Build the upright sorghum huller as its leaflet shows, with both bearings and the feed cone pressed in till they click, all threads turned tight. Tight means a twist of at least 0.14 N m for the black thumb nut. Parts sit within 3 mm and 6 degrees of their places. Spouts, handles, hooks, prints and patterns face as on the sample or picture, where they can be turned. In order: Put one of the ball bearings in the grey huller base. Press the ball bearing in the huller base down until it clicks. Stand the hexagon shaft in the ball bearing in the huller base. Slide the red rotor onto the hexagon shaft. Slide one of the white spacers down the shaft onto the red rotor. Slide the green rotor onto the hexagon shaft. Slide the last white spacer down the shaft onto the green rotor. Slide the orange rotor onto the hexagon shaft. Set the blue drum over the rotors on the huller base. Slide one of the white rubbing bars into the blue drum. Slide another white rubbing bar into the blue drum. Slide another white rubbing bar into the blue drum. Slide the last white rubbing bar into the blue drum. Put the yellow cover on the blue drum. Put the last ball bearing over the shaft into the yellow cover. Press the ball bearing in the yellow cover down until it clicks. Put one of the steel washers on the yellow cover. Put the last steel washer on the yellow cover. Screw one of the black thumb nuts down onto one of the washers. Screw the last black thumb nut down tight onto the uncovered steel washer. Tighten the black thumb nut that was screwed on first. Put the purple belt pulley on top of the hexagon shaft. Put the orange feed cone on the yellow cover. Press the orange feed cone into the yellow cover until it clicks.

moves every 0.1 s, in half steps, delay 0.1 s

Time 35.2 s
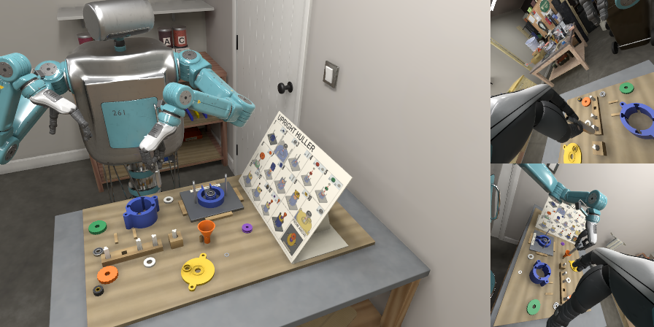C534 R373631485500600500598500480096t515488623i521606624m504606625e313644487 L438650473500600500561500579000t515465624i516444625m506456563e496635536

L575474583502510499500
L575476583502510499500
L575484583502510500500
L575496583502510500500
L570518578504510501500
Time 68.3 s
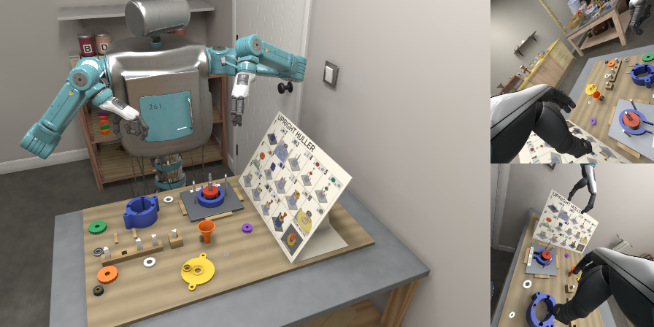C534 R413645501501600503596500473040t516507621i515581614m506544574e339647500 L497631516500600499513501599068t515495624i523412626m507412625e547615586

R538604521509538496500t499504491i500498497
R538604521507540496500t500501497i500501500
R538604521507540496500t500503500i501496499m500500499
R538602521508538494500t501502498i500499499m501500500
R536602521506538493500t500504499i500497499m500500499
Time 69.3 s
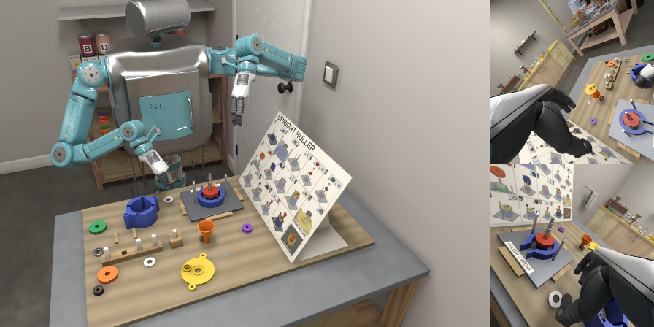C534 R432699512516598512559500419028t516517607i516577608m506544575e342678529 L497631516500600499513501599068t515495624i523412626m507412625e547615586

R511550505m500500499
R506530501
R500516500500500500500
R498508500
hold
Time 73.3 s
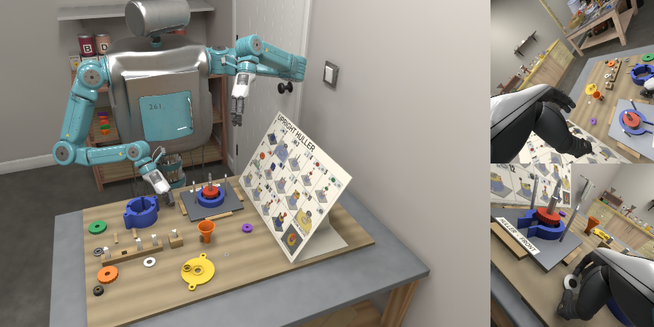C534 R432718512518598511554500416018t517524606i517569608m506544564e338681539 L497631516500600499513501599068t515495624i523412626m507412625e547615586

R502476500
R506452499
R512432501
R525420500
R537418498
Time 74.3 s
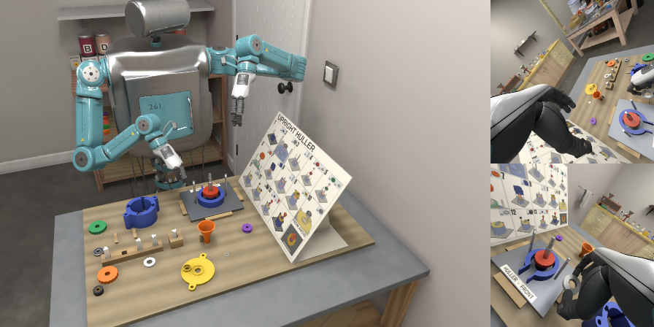C534 R447689511518598511554500416018t517524607i517568608m506545562e363681528 L497631516500600500513500599068t515495624i523412626m507412625e547615586

R584454501e580438430
R580458500e574434439
R574464501e567436452
R558474499e549448464
R539482499e531458474
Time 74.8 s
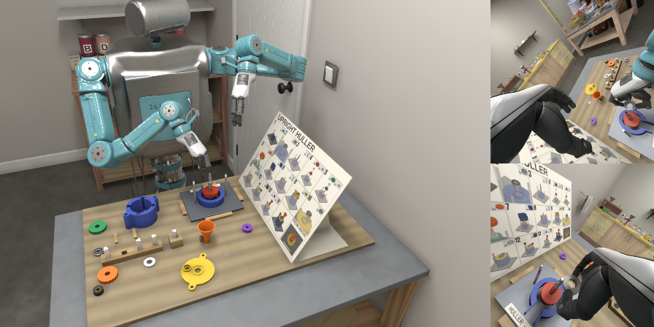C534 R468678512517598511554500416018t517524607i517568608m506545562e384667513 L497631516500600500513500599068t515495624i523412626m507412625e547615586

R520488501e515470481
R508494500e505480487
R502498499e501486488
Re498488489
R500500500
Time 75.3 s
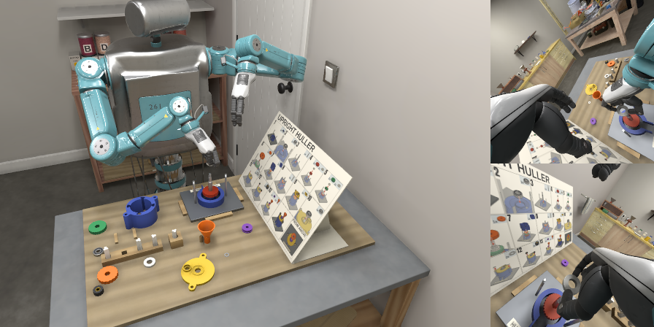C534 R474675511518598511553500415018t517524607i517568608m506545562e388659508 L497631516500600499513500599068t515495624i523412626m507412625e547615586

hold
hold
hold
R496512499
R494526499502500500500
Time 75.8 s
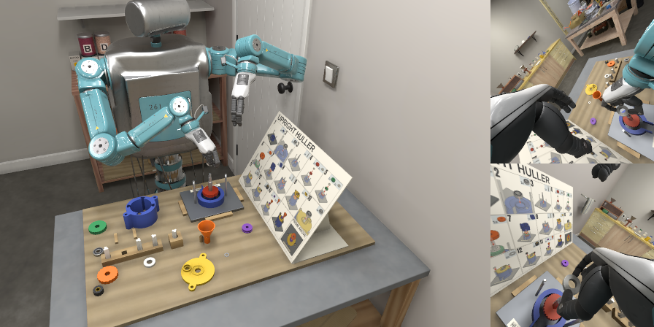C534 R474675511518598511554500416018t517524607i517568608m506545562e388658507 L497631516500600499513501599068t515495624i523412626m507412625e547615586

R491538496504500499500
R491542496
R493536496502500499500
R496528499
R500528500
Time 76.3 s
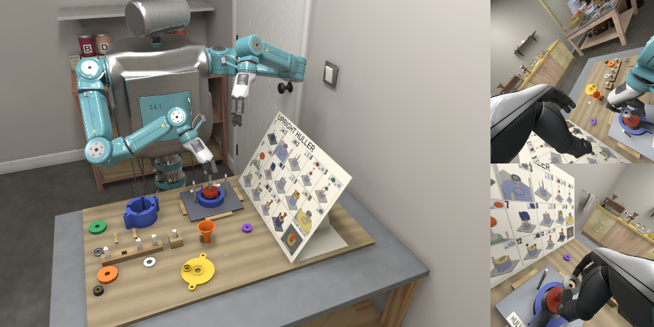C534 R472684511519597514554501416018t517524607i517568608m506545562e383663508 L497631516500600499513500599068t515495624i523412626m507412625e547615586

R500532500
R500534500e491508504
R500530500e491506504
R500518500e495504503
hold
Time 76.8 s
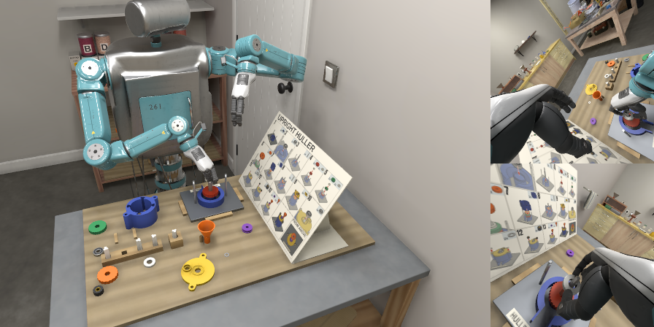C534 R472692511519597514554502416018t517524607i517568608m506545562e380665510 L497631516500600499513501599068t515495624i523412626m507412625e547615586

R500502500
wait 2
R500502500
R500504500
R500508500
R500510500
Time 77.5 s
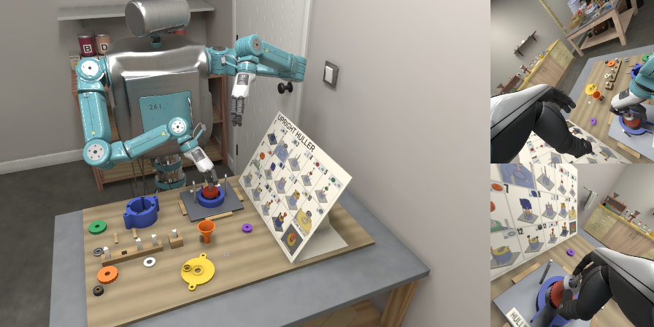C534 R472693511519597514554501416018t517524607i517568608m506545562e380666510 L497631516500600499513501599068t515495624i523412626m507412625e547615586

R500510500
R500508500
R498510500t499502499i501494498
R500510500
R500510500
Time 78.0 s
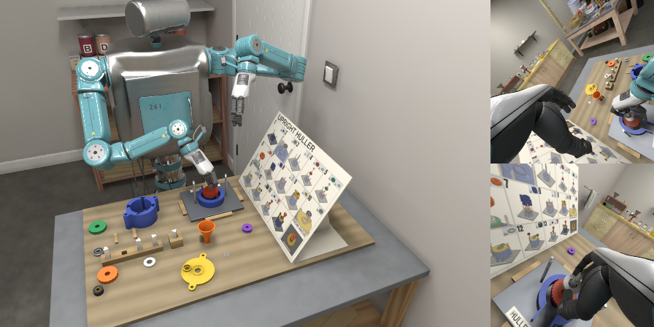C534 R472695511519597514554502416018t517524607i517568608m506545562e379667511 L497631516500600499513500599068t515495624i523412626m507412625e547615586

R500510500
R500510500
R500510500
R502510500
R502512500
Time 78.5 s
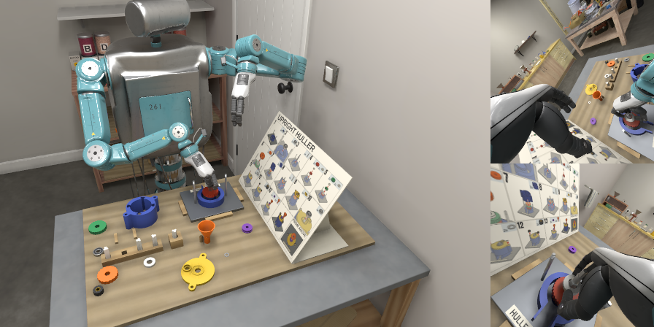C534 R472698511519597514554502416018t517524607i518568608m506545562e379668512 L497631516500600499513500599068t515495624i523412626m507412625e547615586

R500512500
R500510500
R500510500
R502510500
R502512500
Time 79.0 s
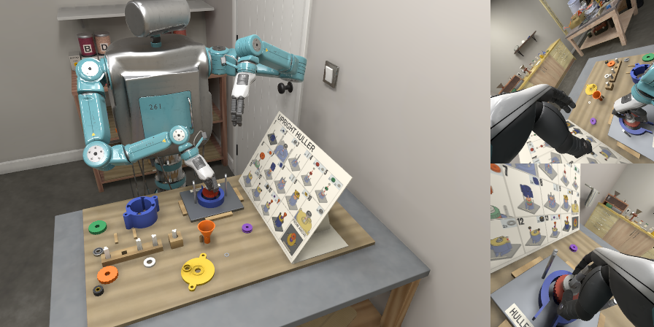C534 R472700510519597514554502416018t517524607i518568608m506545562e378669512 L497631516500600499513501599068t515495624i523412626m507412625e547615586

R502512500
R500510500
R500506500
R500504500
hold
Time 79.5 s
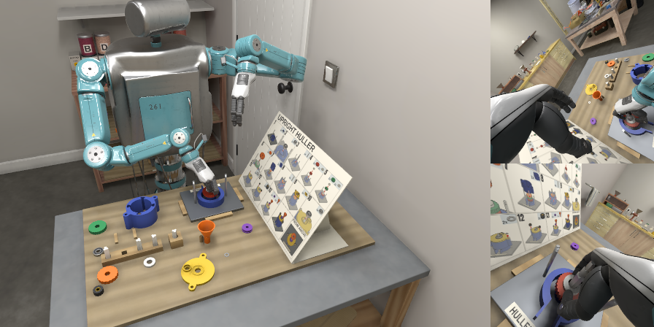C534 R472703510519597514554501416018t517524607i518568608m506545562e378669513 L497631516500600499513500599068t515495624i523412626m507412625e547615586

hold
Rt500501500i500497499
Rt500500501i500499500
Rt500499500i500501500
Rt500498500i500502500
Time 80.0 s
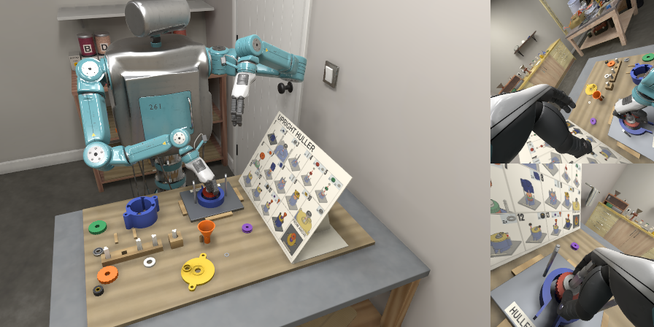C534 R472703510519597514554502416018t517523607i517569608m506545562e378669513 L497631516500600499513501599068t515495624i523412626m507412625e547615586

Rt500497500i500502500
Rt500497500i500503500
Rt498495500i499506500m500499504
Rt498495499i499507499m500499507
Rt499497499i499506499m500497508
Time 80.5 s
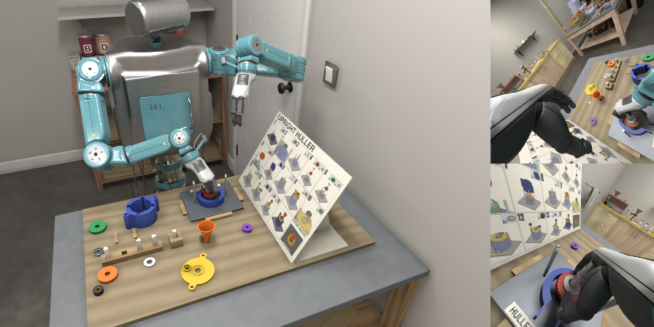C534 R472703510519597514554501416024t516519607i517573608m506545563e378669513 L497631516500600499513501599068t515495624i523412626m507412625e547615586

Ri499503499m500500509
Rt501500500i500499500m500501508
Rm500502508
R502494500i500498501
R500484500t500501500
